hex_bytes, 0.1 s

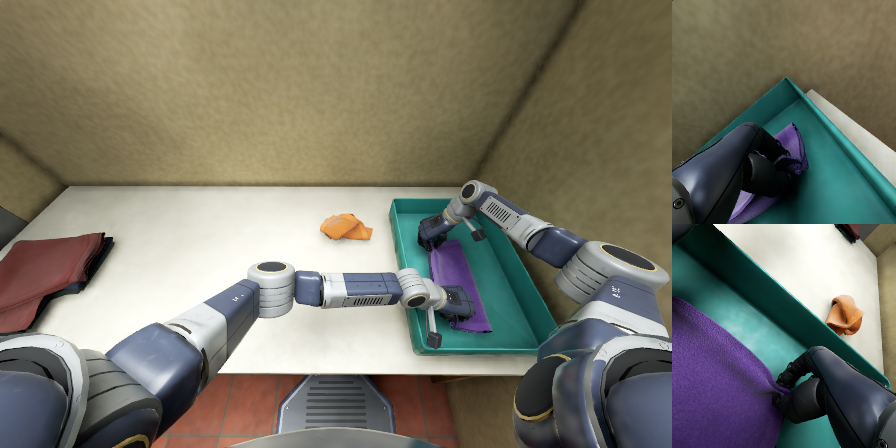R 324 661 421, 26 97 0, -97 26 -1, 3, tips 16 35 124, 22 53 125, 8 52 126, -13 47 122, -27 49 110. L 327 659 187, 25 97 0, -97 25 -1, 4, tips 14 -35 125, 22 -53 126, 3 -55 128, -12 -46 122, -27 -49 109. Base. Head 0 52. Camera 694, 0 79 62, 100 0 0

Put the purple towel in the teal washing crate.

800800800800800800FE780080080080080080080080080080080080080080080080B7F87FC7F780180EFED800800800800800800800800800800800800800800800800800800800800
